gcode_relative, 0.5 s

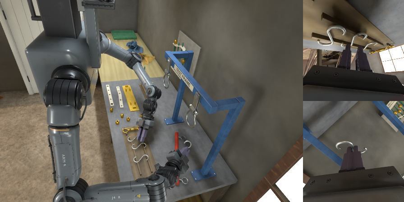R 519 -229 213, 61 76 -22, -51 59 63, 4. L 323 -30 59, -26 -63 -73, 73 -63 28, 17. Base. Camera 238 -751 941, 13 77 -63, 99 -9 9

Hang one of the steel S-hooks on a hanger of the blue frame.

T1 G91 G1 X21.6 Y-8.0 Z61.6 A17.7 B-8.2 C6.2 S0.0
